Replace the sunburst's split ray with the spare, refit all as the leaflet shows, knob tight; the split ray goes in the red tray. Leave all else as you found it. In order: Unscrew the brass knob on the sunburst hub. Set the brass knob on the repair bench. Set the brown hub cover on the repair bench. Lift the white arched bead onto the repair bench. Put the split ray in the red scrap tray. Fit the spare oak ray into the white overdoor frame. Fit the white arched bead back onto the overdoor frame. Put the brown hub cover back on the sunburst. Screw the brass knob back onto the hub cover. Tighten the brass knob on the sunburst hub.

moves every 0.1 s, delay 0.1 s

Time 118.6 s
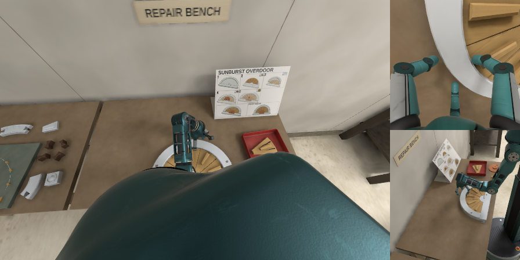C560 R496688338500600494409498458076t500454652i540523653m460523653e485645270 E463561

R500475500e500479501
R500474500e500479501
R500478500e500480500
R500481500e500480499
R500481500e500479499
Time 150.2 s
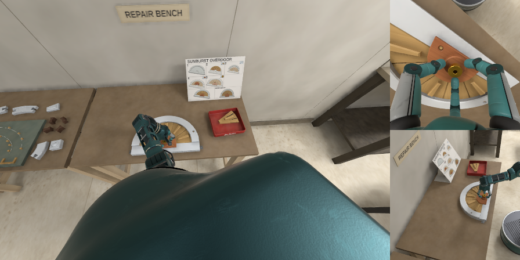C560 R447705346500600499406499465044t500469652i526515652m474515652e465638282 E463561

R500500499501440500500
R500500500501442500500t500502500i498499500m502499500
R500500501501450501500t500507500i493496500m507496500
R500500501501461501500t500511500i490494500m510494500
R500500500501478501500t500503499i496498498m505497498
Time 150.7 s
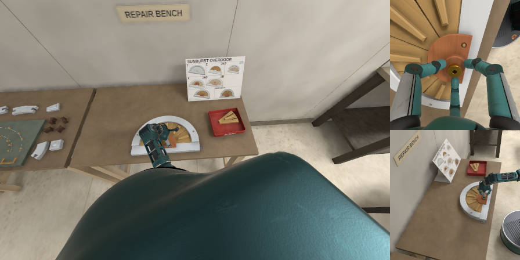C560 R447705346501600499480500402035t500474652i522513652m477513652e474645270 E463561

R500500500t500516493i479488489m521488489
Rt500528484i466480474m535480474
hold
R500499500500502500500i469482477
R500499500500515500500
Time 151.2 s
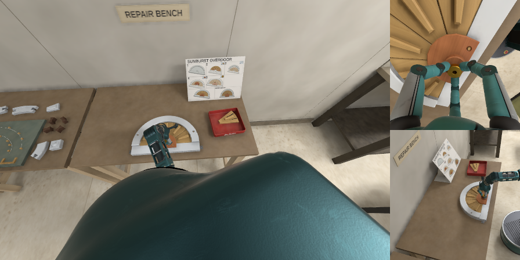C560 R448705346500600500492500400023t500480651i516509650m482510651e475645269 E463561

R499499500500530500500
R499500500500544500500
R499500500500554500500t500527484i467481475m535480473
R500499501500559500500t500531480i464479469m538478467
R500500501500560500500t500534477i461478464m541476462
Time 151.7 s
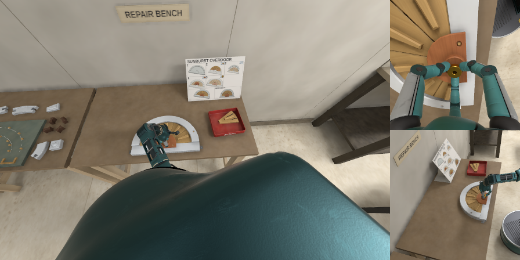C560 R447706346499600500429500430022t500480651i516509650m482510651e467640278 E463561

R500500501500560500500t500535475i459477461m543475459
R500499501499560500500t500535476
R500499501499560501500i460477462
R500499502499560501500
R501499502499560501500
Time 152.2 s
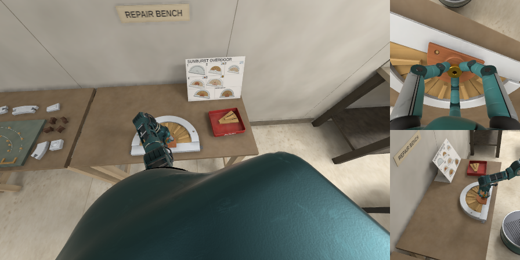C560 R447706346499600502405499532022t500481650i516509650m483510651e460626297 E463561

R501499501499560501500
R501499501499560501500
R501499501499560501500
R502499501499561501500
R502499501500561502500
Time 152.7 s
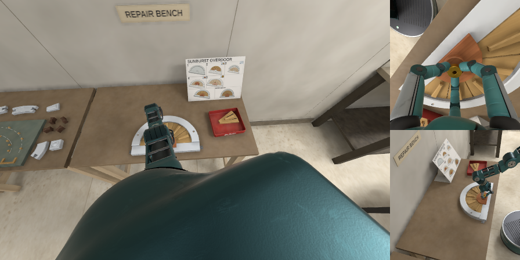C560 R447706345501600501486499599022t500480650i516509650m483510651e466619306 E463561

R502499500500560502500
R502499500500560502500
R502499500500560501500
R502499500500561501500
R502499499501560501500
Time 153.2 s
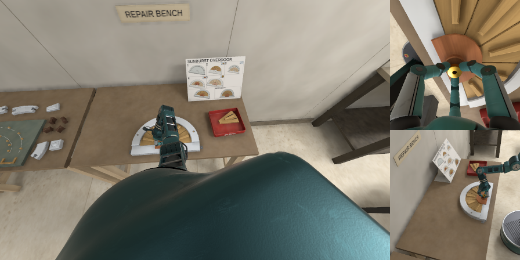C560 R448706346501600500582499557022t500480650i516509650m483510651e477635291 E463561

R501499499501560501500
R501499499501560501500
R501499499501559501500t500528483i467481474m535480472
R501499499501550501500t500510495i487493493m514492493
R500499499501538501500t500499500i500500501m500500501
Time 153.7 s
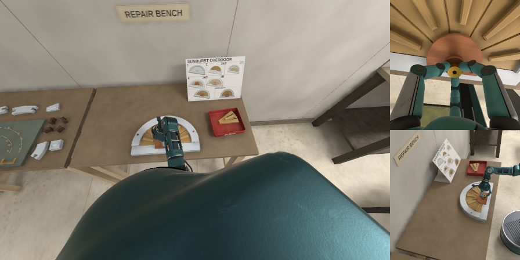C560 R448706346500600499589499454022t500480650i516509650m482510651e479644273 E463561

R500499499501522500500t500499500i501500500m499500500
R500500500501508500500t500499500i501501500m499500500
Rt500499499i501501499m499501499
R500500500t500495500i505503500m495503500
Rt500492501i508505501m493504500
